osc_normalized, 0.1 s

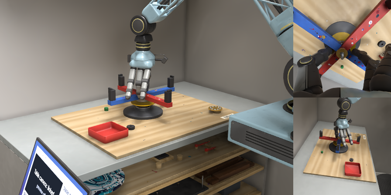R 740 128 110, 0 1 -100, -64 77 1, 63, tips 0 -44 176, 30 124 157, 0 42 178, -30 119 162. Camera -523 1038 559, 77 -57 -29, -59 -81 0

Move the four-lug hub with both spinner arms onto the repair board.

[0.000, 0.000, -0.021, 0.000, 0.000, 0.000, 0.30, 0.000, 0.000, 0.000, 0.000, 0.000, 0.000, 0.000, 0.000, 0.000, 0.000, 0.000, 0.000]
